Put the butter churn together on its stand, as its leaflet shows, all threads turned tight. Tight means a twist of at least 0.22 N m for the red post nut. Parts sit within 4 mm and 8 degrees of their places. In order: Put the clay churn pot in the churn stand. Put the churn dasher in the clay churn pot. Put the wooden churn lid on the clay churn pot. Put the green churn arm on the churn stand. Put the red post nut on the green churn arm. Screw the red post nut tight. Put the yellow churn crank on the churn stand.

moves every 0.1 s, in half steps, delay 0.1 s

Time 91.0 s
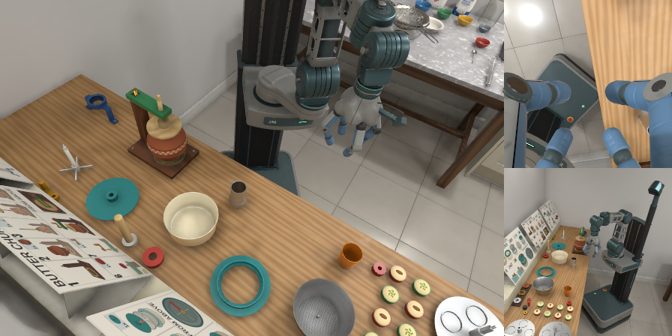C552 R568649396500600500400500498054t500463657i537500658m500537658r463500658e556584468

R508504488500498500500t500502500i496500499m500496499r504500499
R517512475500496500500t500506498i489500497m500490497r510500497
R532522453500490500500t500502500i496500499m500496499r504500499
R546530433500484500500t500500501i502500501m500502501r499500501
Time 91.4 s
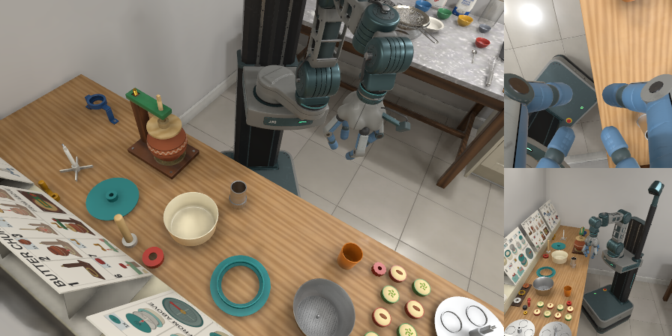C552 R571652391500600500400500495044t500467656i530500656m500530656r469500656e557583461

R556536416500476500500
R561542405498470499500i504500501
R565544403498466499500
R568546402499466497500r499500500
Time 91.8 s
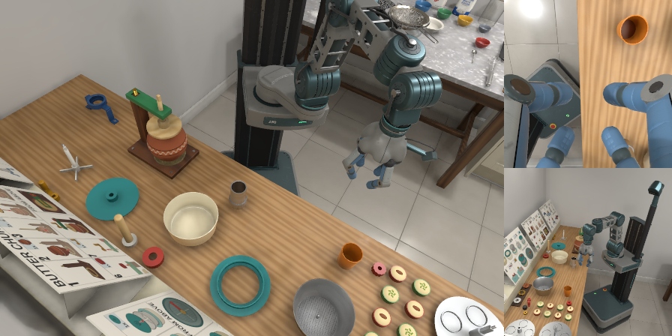C552 R584660372499600501403499475050t500465658i535500657m500535658r466500658e563587440

R564554404499466497500
R561562407498468499500
R557574414496472498500
R553586423496476498500
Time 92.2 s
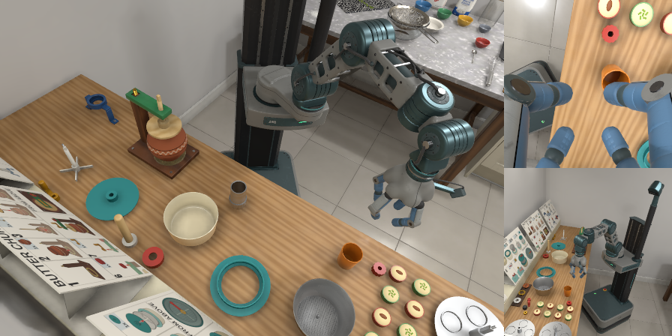C552 R597673353499600501412500453050t500465658i535500657m500535658r465500657e571600419

R540598435496482498500
R532606447496488498500
R523610462498492499500
R517608475
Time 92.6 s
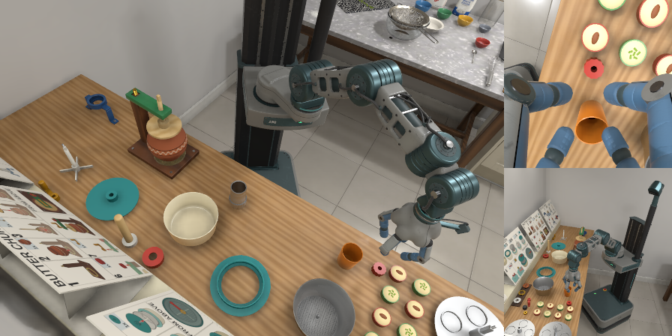C552 R605695342499600501417500445050t500465658i535500657m500535658r465500657e576616406

R509594486
R501574494497500496500
R499552497
R498534499498500499500
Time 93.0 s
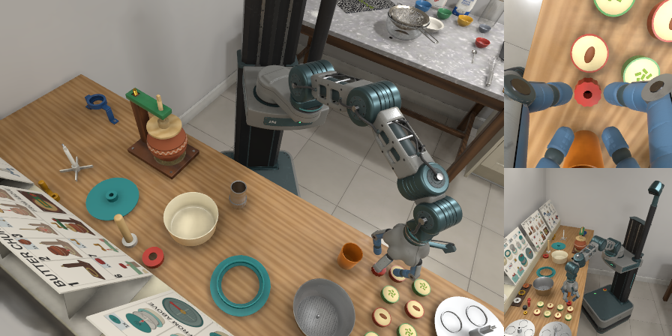C552 R606711340500600501417500444050t500465658i535500657m500535658r465500657e578624402

R500516500
hold
hold
R498512499
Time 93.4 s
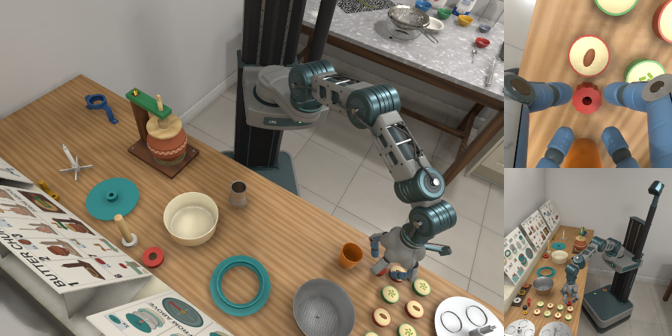C552 R606714340500600500417500444050t500465658i535500657m500535658r465500657e578624402

R500524500
R499536502
R499538502t500502500i499500500m500499500r501500500
R499532502t500505498i494500498m500494498r506500498
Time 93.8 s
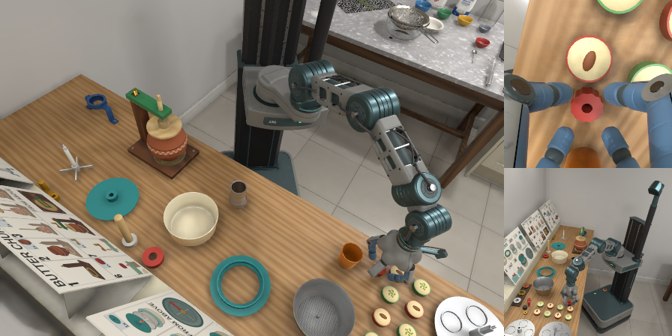C552 R606720340500600500417500444050t500466658i535500657m500535658r465500657e578627401

R500522500t500506500i495500500m500495500r505500500
R500510500t500505500i490500500m500493500r510500500
R500504500t500504501i497500501m500497501r503500501
Rt500505500i496500500m500496500r504500500
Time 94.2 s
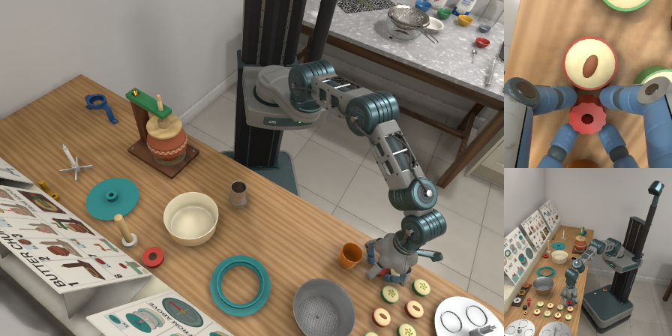C552 R606723340500600500417500444037t500472658i527500657m500528657r473500657e579629400

Rt500501500i499500500m500499500r501500500
Rt500505498i491500497m500492497r509500497
Rt500510495i484500493m500484493r517500493
Rt500513493i479500490m500479490r521500490
Rm500481491
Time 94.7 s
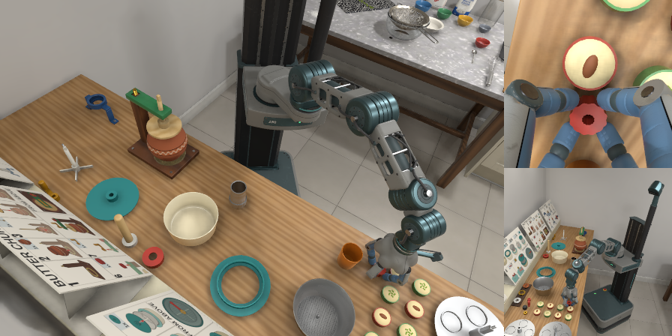C552 R606723340500600500417500444032t500475657i525500657m500526657r475500657e579629400

Rt500511495
hold
hold
R500484500
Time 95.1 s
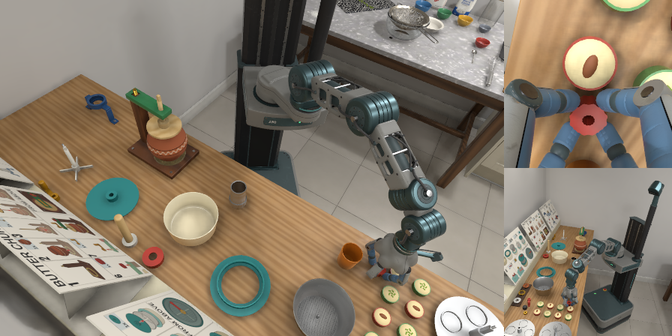C552 R606723340500600500417500444031t500475656i525500657m500526657r475500657e579629400

R500466500
R499438502
R499412502
R497390505
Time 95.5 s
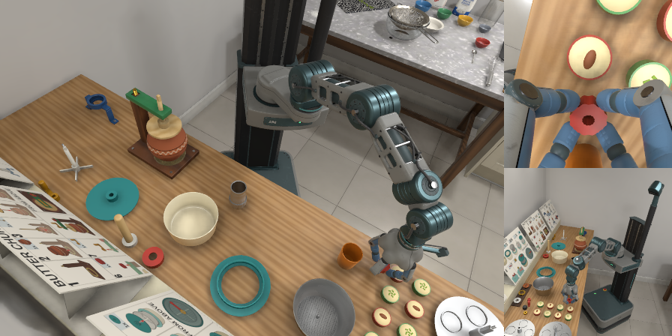C552 R606711340500600500417500444031t500475656i525500657m500526657r475500657e578622403

R494378508
R489378517
R486388529
R477416547
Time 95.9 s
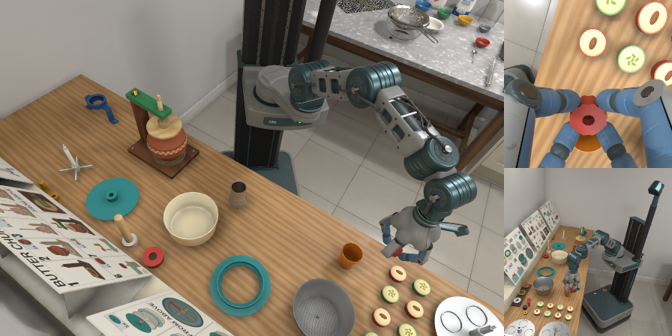C552 R604689343500600499417500444031t500475656i525500657m500526657r475500657e575613407

R469446563
R467478568
R469500563
R479512543
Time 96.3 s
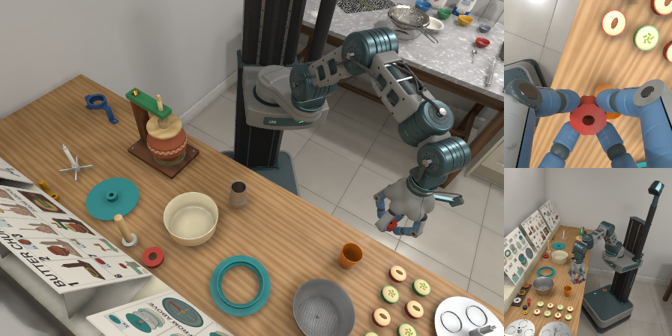C552 R598680357500600499417500444031t500475656i525500657m500526657r475500657e570597422

R486514524
R495510511
R498504504
hold
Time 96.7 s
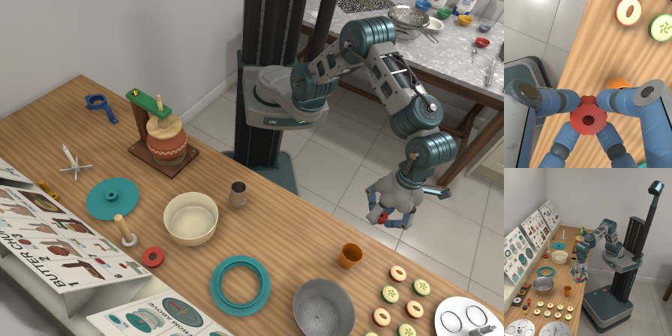C552 R596682361500600500417500444031t500475656i525500657m500526657r475500657e569595424

hold
R498500499 B497500498
B489500490
B478500479
B467501467
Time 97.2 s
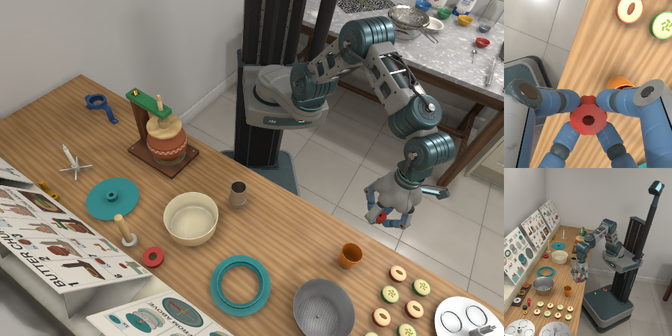C552 R593682362500600500416500446031t500475656i525500657m500526657r475500657e566595428

R497498501 B457502457
B449502449
B443503445
Rt500510496i480500490m500481491r520500490 B438504440
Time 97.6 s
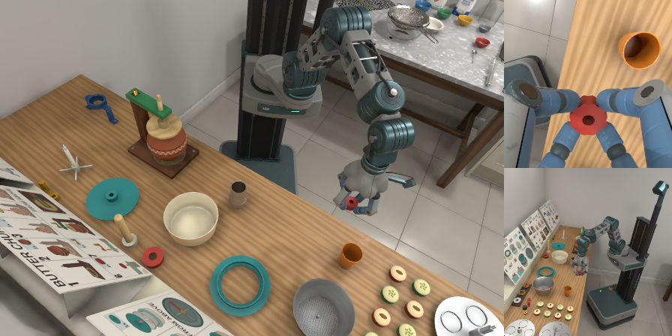C552 R571682375500600500409500458031t500475656i525500657m500526657r475500657e553595444

B436504438
R497498501 B436504440
R500500500 B438503442
B443503446
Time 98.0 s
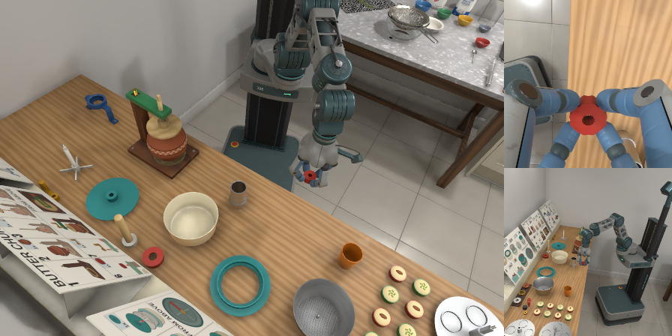C552 R545682397500600500403500476031t500475656i525500657m500525657r475500657e541595469

B450503452
B458502460
R501500498 B467501471
R504500497 B478501481
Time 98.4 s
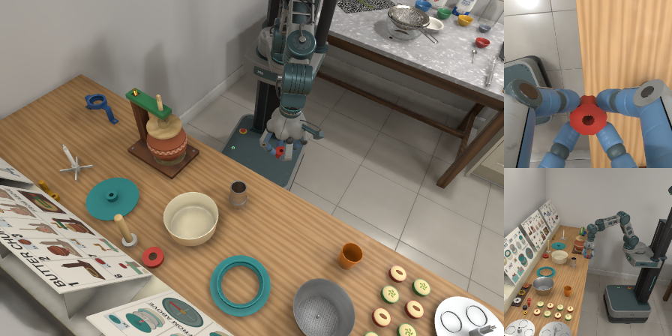C552 R529682417500600500401500490031t500475656i525500657m500525657r475500657e535595487

B491501490
R502502496 B503500493
B515500485
B527500471
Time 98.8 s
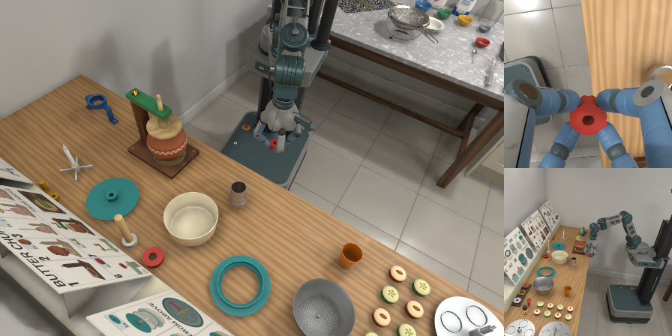C552 R526682420500600500400500493031t500475656i525500657m500525657r475500657e533595487

R494502499 B539499457
R492502498 B548498446
B555497440
B560496436
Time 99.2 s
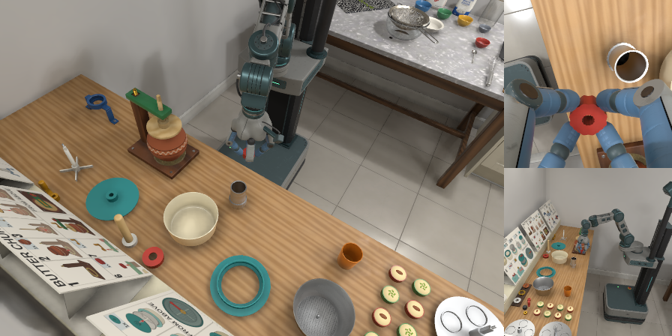C552 R496682407500600500400500506031t500475656i525500657m500525657r475500657e510595471

B563496434
B563496435
R499500502 B561496438
B556497443
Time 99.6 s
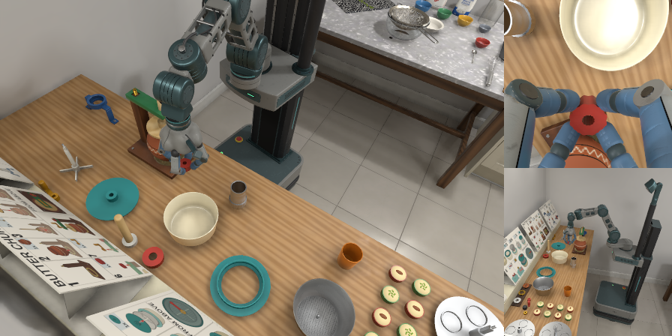C552 R449682395500600500403500525031t500475656i525500657m500525657r475500657e475595456

B549497452
R504498502 B539498461
B528499473
R504498500 B517499486
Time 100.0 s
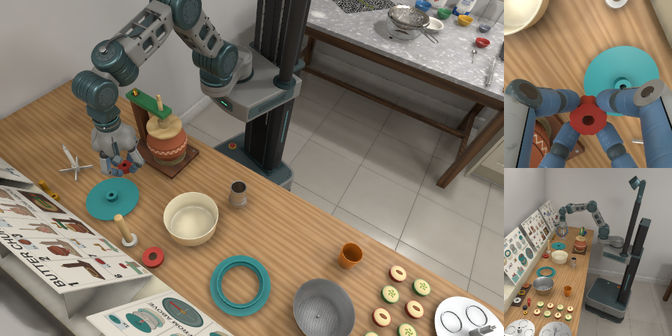C552 R416682393500600500407500538031t500475656i525500657m500525657r475500657e455595451

R507498499
Rt500509496r521500489
hold
hold
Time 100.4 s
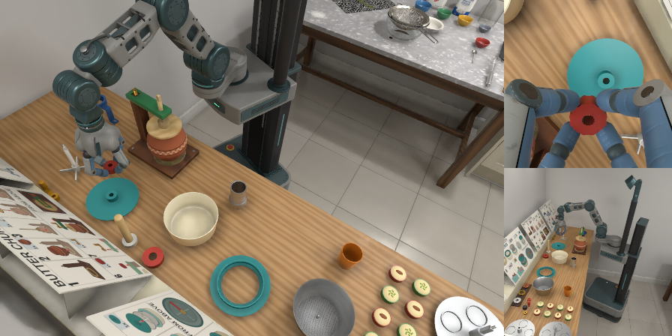C552 R411682392500600500408500540031t500475656i525500657m500525657r475500657e450595449

hold
hold
R501492512500494500500
R502482528500486500500
